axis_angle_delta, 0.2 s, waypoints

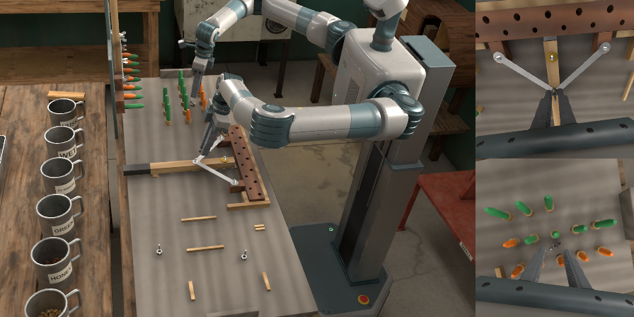R 572 -382 90, 13 -5 -99, -35 -94 0, 42. L 600 -5 101, 27 2 -96, -6 100 0, 15. Base. Camera 861 1321 1204, -21 -74 -64, -97 21 8

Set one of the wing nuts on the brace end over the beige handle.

right position: 0.0 0.0 0.0
left position: 2.1 0.1 -1.2; gripper: 0.0
base: 0.0 0.0 0.0
